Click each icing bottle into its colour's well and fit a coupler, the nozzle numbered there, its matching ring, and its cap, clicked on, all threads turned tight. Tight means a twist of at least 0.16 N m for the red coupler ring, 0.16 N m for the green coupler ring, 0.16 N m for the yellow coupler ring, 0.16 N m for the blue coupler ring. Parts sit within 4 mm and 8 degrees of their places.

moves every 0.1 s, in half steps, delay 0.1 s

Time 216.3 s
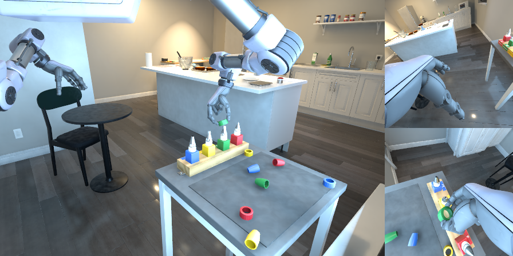C521 R533574468530591472406533505031t514525624i523571625m505570625r488542556l472540551e562501408 L370548491529595487450504413096t515512623i526395624m505394625r484394622l460398603e360532404

R521500528526436548500
R519502529524444544500
R516508526519460533500
R509518520512480517500
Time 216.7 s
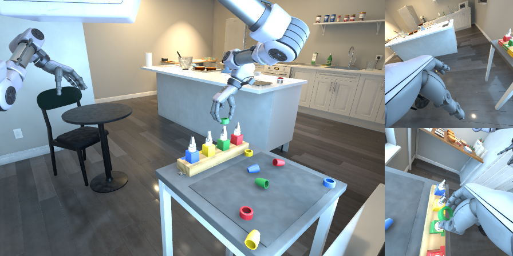C521 R536574474505600497406503466031t514525624i523571625m505570625r488542556l472540551e563498413 L370548491529595487451504413096t515512623i526395624m505394625r484394622l460398603e360532404

R505520511504492505500t502516496i499491498m500493498r500501499l500501500
Rt502513497i499493499m500495499
hold
hold
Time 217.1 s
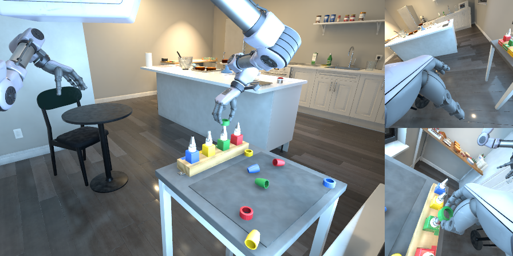C521 R537577477500600500408500460032t515525624i523572625m505571625r488543555l472541551e561502414 L370548491529595487450503413096t515512623i526395624m505394625r484394622l460398603e360532404

hold
R502512504
R502524505499500498500
R500536504
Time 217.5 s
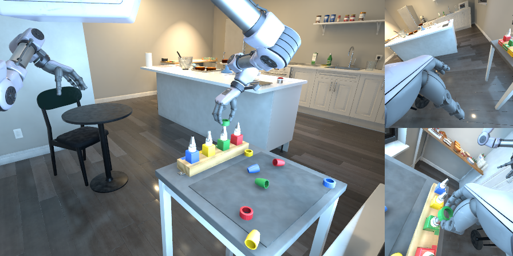C521 R537579477500600500408500460032t515525624i523572625m505571625r488543555l472541551e558504415 L370548491529595487450503413096t515512623i526395624m505394625r484394622l460398603e360532404

R498540501
R500540500
R500534500
R500526500
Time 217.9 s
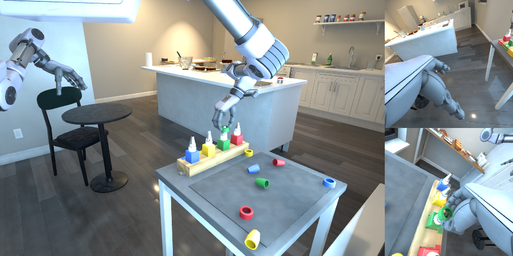C521 R537587477501600500408500460032t515525624i523572625m505571625r488543555l472541551e552511416 L370548491529595487450503413096t515512623i526395624m505394625r484394622l460398603e360532404

R500522500
R500516500
R500512500500504500500
R500508500500518500500
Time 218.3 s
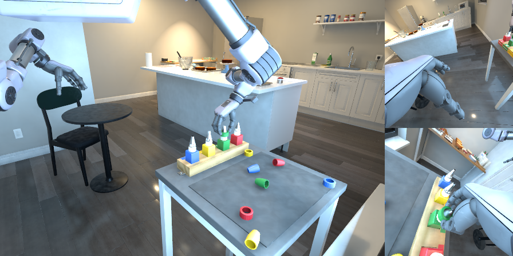C521 R537591477501600500408500460032t515525624i523572625m505571625r488543555l472541551e550514417 L370548491529595487450503413096t515512623i526395624m505394625r484394622l460398603e360532404

R502506499500538500500i499491498m500493498
R503504497500560500500m500494498
R503502497500578500500t502515496i499490498m500493498
R503502497500586500500t502518496m500492498
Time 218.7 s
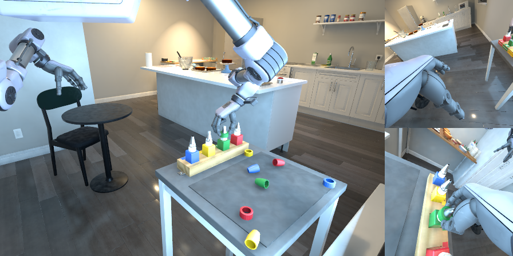C521 R537592477500600499400500491032t514525624i523571625m505571625r488543555l472541551e557507410 L370548491529595487450504413096t515512623i526395624m505394625r484394622l460398603e360532404

R503504497500588500500t502519495i499489497
R503504497500588500500
R503504497500586500500t503518495
R502504495502576499500
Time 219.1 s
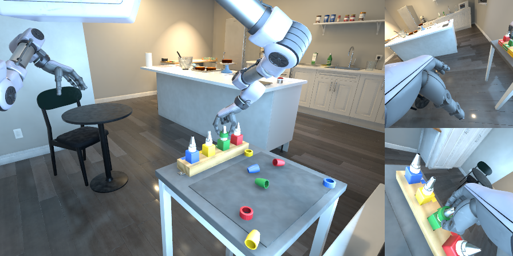C521 R537592477500600498414501552031t514525624i523572625m505571625r488543555l472541551e564497399 L370548491529595487450504413096t515512623i526395624m505394625r484394622l460398603e360532404

R502502495502560499500
R501502497502536499500
R501502497
R501502497500502500500
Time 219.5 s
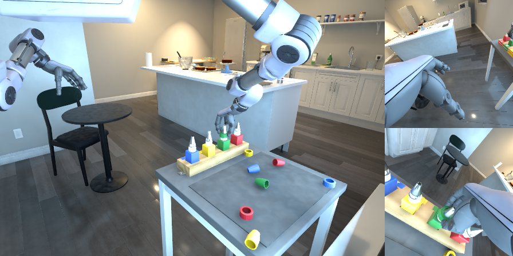C521 R537592477500600499438500578031t515525624i523572625m505571625r488543555l472541551e562498393 L370548491529595487450503413096t515512623i526395624m505394625r484394622l460398603e360532404

hold
hold
R496506502492500493500t501513497i499491498m500493498
R494510505485500487500t500504499i500497499m500498499
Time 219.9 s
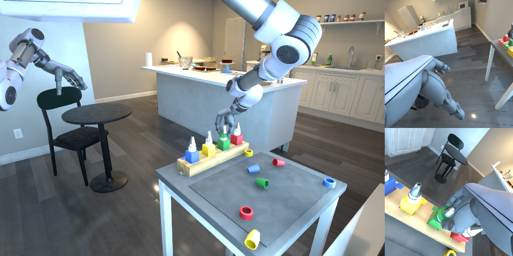C521 R537592477500600499438501578031t515526624i523572625m505571625r488543555l472541551e562499393 L370548491529595487450504413096t515512623i526395624m505394625r484394622l460398603e360532404

R491512509482500484500t500500499i500501500m500501500
R491512509480500485500t500501500
R488512512482502484500t501501500i500502501m500502501
R486510513483500486500i500502500m500502500
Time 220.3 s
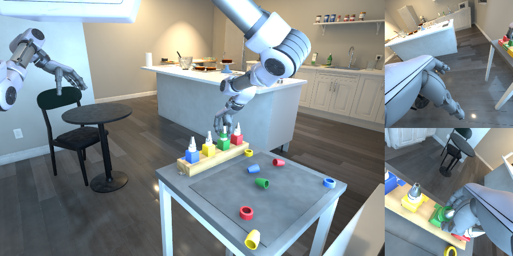C521 R536594478511598486439518577036t514521624i523572625m505571625r488543555l472541551e554509395 L370548491529595487450503413096t515512623i526395624m505394625r484394622l460398603e360532404

R473508508490500492500t501502499i500504500m500504500
R461504506t502498500i501507500m500507500r500499503l500499502
R454504510t503497499i501510500m500509500r500497506l501498505
R460502522t503497500i501509500m500509500r500498507l501498506
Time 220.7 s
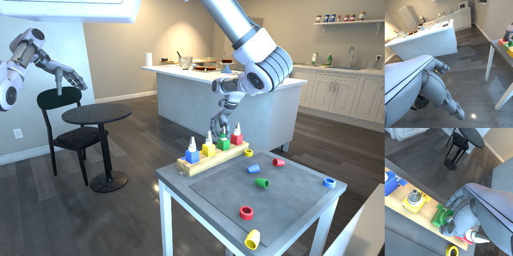C521 R531595478516596479440526576052t514511624i523578625m505577625r488542557l472540552e546517395 L370548491529595487450503413096t515512623i526395624m505394625r484394622l460398603e360532404

R473500532t501499500i500505500r500498506l500498505
R486498537i500501500r500500505l500499504
R500498539t497504500r500500503
R515498539t494506500r500500502
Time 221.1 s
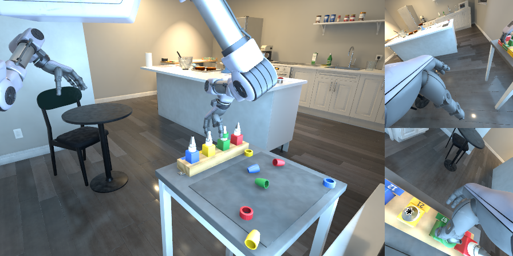C521 R526596483515597479441526576065t521505624i524585625m505584625r489540565l473538559e540522400 L370548491529595487450503413096t515512623i526395624m505394625r484394622l460398603e360532404

R529498531t492506500
R541498523t488506500
R549498511t484503500
R546502490t485493500
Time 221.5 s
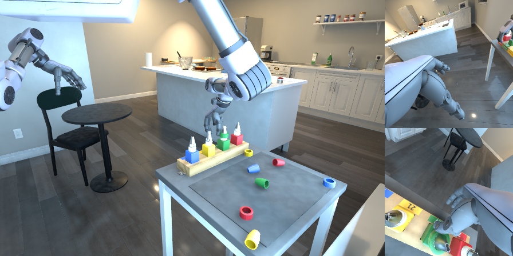C521 R530595489515597480441526577049t522521624i524584625m505584625r489540566l473538559e542520404 L369548491529595487451504413096t515512623i526395624m505394625r484394622l460398603e360532404

R528504470t488487500
R512506464t493486500
R497504464t498488500
R483502468t503492500
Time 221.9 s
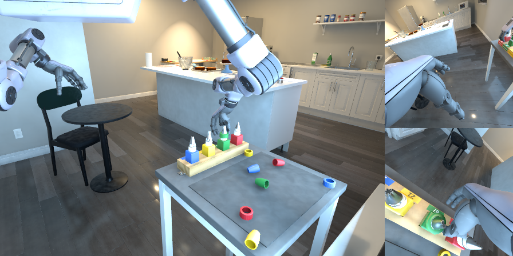C521 R536596484516597479440526576060t506510623i524584625m505584625r489540566l473538559e547517400 L370548491529595487450504413096t515512623i526395624m505394625r484394622l460398603e360532404

R474500477t505496501
R467500486t507500501
R464502498t508503501
R467502510t508507501
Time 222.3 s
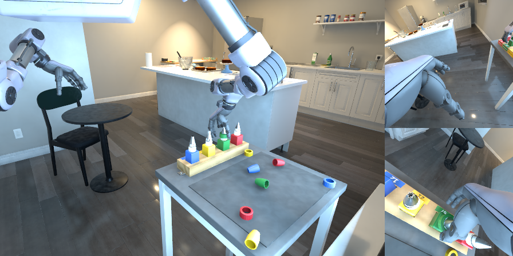C521 R531596479516597480440526576069t510500624i524584625m505584625r489540566l473538559e544518396 L370548491529595487450503413096t515512623i526395624m505394625r484394622l460398603e360532404

R477500526t506509501
R487498534t503510501
R504498538t500511500
R516498536t496511500
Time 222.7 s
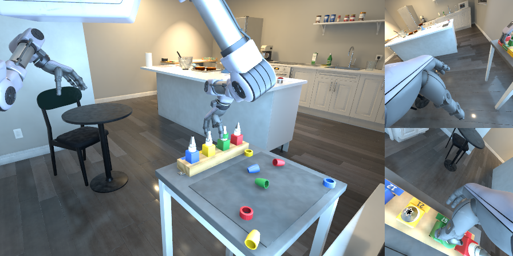C521 R526597483515597479441526576065t522505624i524584625m505584625r489540566l473538559e539522400 L370548491529595487450503413096t515512623i526395624m505394625r484394622l460398603e360532404

R531500530t493508500
R540500521
R546502504t489497500
R540504486t489491500
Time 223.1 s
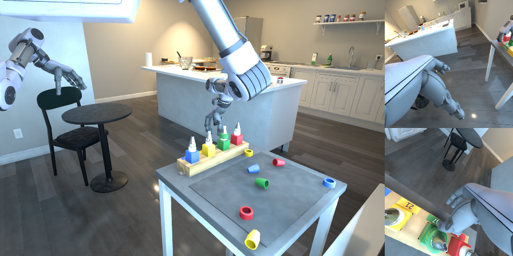C521 R531596489516597480441526576047t519522624i524584625m505584625r489540566l473538559e542521404 L370548491529595487451504413096t515512623i526395624m505394625r484394622l460398603e360532404

R527506472t492487500
R514506463t496485500
R500504461t500487500
R488502464t504490500
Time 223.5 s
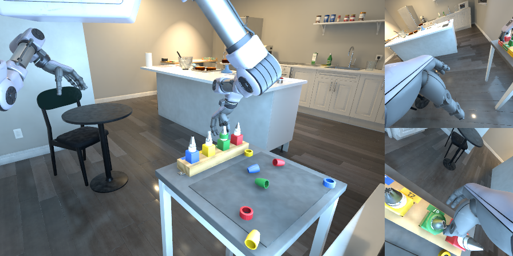C521 R536597484516597480440526576058t507511623i524584625m505584625r489540566l473538559e546517400 L370548491529595487450504413096t515512623i526395624m505394625r484394622l460398603e360532404

R489502476t507494501
R495500494t506498501
Rt505502501
Rt502505500
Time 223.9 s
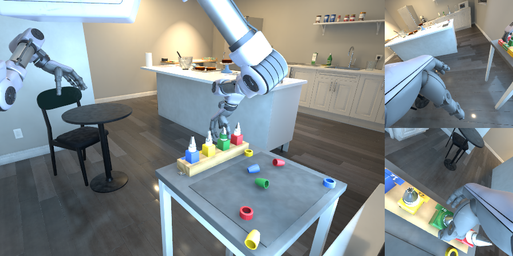C521 R534597480516597480440526576066t513503624i524584625m505584625r489540566l473538559e547516397 L370548491529595487450503413096t515512623i526395624m505394625r484394622l460398603e360532404

R497500499t501506500
R484500498t501506500
R471500498t501506500
R462500504
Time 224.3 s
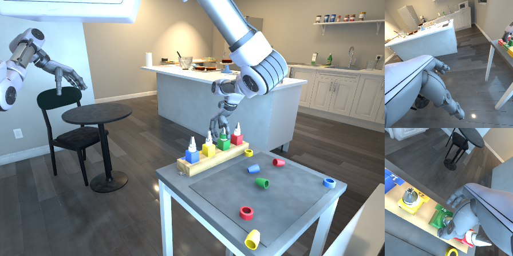C521 R532597480516597479440526576064t514505624i524584625m505584625r489540566l473538559e545518396 L370548491529595487450504413096t515512623i526395624m505394625r484394622l460398603e360532404

R465500516t501508500
R477498526t500509500
R489498534
R506498537t497508500
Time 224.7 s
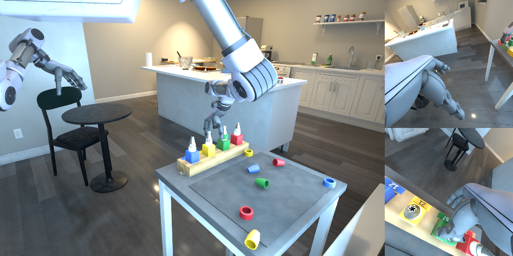C521 R526597482515597479440526576061t519508624i524584625m505584625r489540566l473538559e539522398 L370548491529595487450503413096t515512623i526395624m505394625r484394622l460398603e360532404

R518500536t494505500
R532500527t491503500
R540502517t490497500
R545502502t492493500
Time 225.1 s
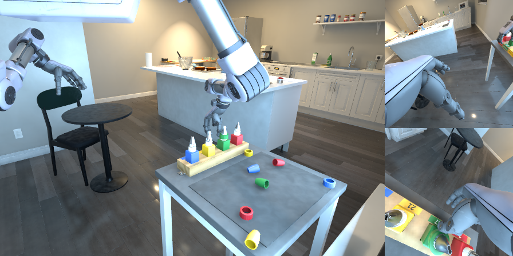C521 R529597489515597480441525576049t517520624i524584625m505584625r489540566l473538559e540522404 L370548491529595487451504413096t515512623i526395624m505394625r484394622l460398603e360532404

R543502489t495489500
R536502473t498488500
R524502461t501492500
R504500454t504497500
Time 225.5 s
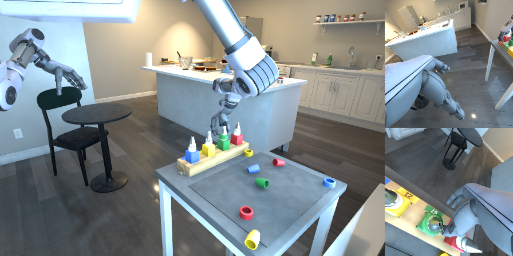C521 R537597486516597480440526576059t511510624i524584625m505584625r489540566l473538559e547517401 L370548491529595487450503413096t515512623i526395624m505394625r484394622l460398603e360532404

R487500457500496500500t504500500
R487498471500476504500
R496496486502450510500
R505494496502430514500
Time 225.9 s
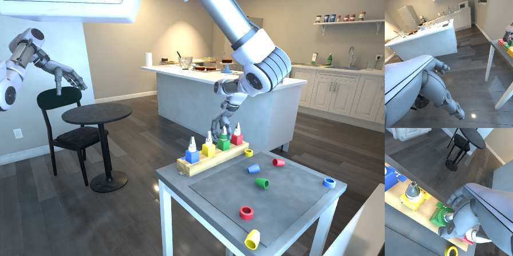C521 R535597478516597482431524569060t515509624i524584625m505584625r489540566l473538559e551513398 L370548491529595487450503413096t515512623i526395624m505394625r484394622l460398603e360532404

R505494496503418516500
R505492496504412518500
R505492496502410519500
R505492498502412519500
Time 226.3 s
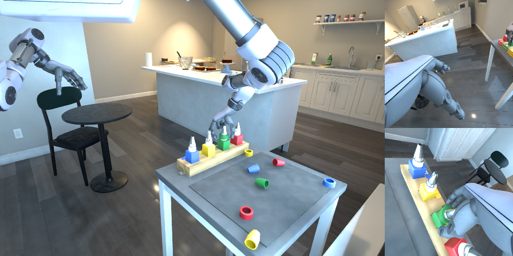C521 R536596477513599493403514518060t515509624i524584625m505584625r489540566l473538559e552512408 L370548491529595487450503413096t515512623i526395624m505394625r484394622l460398603e360532404

R505492496502414519500
R505494496501424517500
R504496498501440513500
R500496500501464506500
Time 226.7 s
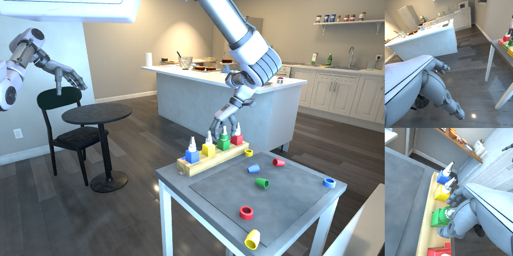C521 R537595477502600500408502462060t515509624i524584625m505584625r489540566l473538559e547516417 L370548491529595487450503413096t515512623i526395624m505394625r484394622l460398603e360532404

R500498500499488503500
hold
hold
Rt500503500i500498500m500498500
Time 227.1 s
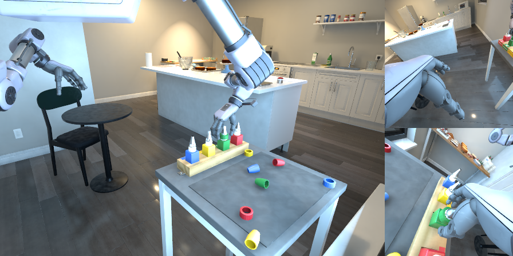C521 R537594477500600500412500453060t515509624i524584625m505584625r489540566l473538559e546516418 L370548491529595487450503413096t515512623i526395624m505394625r484394622l460398603e360532404

Rt500506500i499495500m500495500
Ri499495500
Rt500505500i500495500m500495500
Rt500504500i500495500m500495500
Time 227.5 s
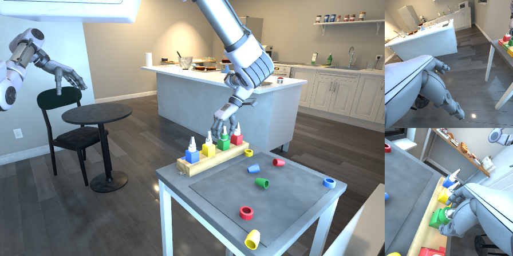C521 R537594477500600500412500453050t515515624i523579625m505579625r489540566l473538559e546516418 L370548491529595487450503413096t515512623i526395624m505394625r484394622l460398603e360532404

Rt500504500i500495500
Rt500504500i500496500m500496500
Rt500503500i500495500m500496500
Rt500503500i500496500m500496500
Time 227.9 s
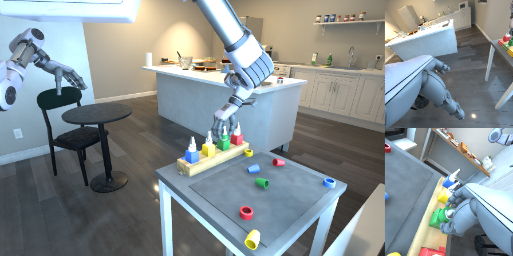C521 R537594477500600500412500453040t515519624i523573625m505574625r489540566l473538559e546516418 L370548491529595487450503413096t515512623i526395624m505394625r484394622l460398603e360532404

Rt500503500i500496500m500496500
Rt500504500i500496500m500496500
Ri500496500m500499500
Ri500499500m500499500
Rt501510498i500496499m500495498r500500498l500500498
Rt502518496i499492498m500491497r500500497
Rt502521495i499490498m500490497l500500497
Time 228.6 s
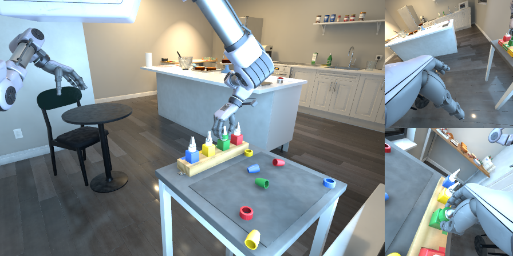C521 R537594477500600500412500453033t515523624i522570625m505571625r489540565l473538558e546516418 L370548491529595487450503413096t515512623i526395624m505394625r484394622l460398603e360532404

R500500500500502500500t502521495i499489498m500489497r500500497
R500500500500520500500i499489497r500500497l500500498
R500502500500544500500m500488496l500500498
R500502500500568500500r500500497l500500498
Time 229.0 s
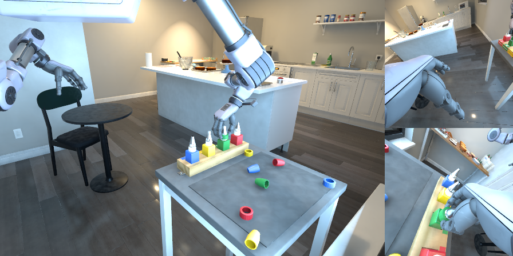C521 R537594477500600500408500462031t515524624i522569625m505570625r489540561l473538556e549514416 L370548491529595487450503413096t515512623i526395624m505394625r484394622l460398603e360532404

R500502500500586500500
R502502499502594499500t502521494r500501497l500501498
R502502499502596499500
R502502499502596499500
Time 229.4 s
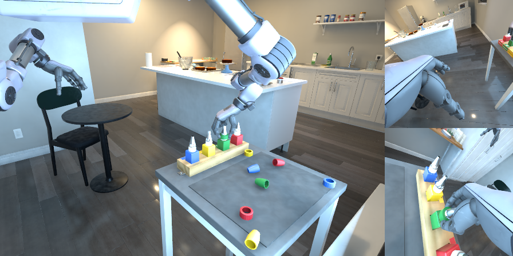C521 R537595477501600500402501522031t515524624i522569625m505570625r488541558l473538553e559504404 L370548491529595487450503413096t515512623i526395624m505394625r484394622l460398603e360532404

R504502498500596500500r500501499l500501498
R504502498502590499500
R504502498502582499500
R504502500502580499500t506520495r500501499l500501499
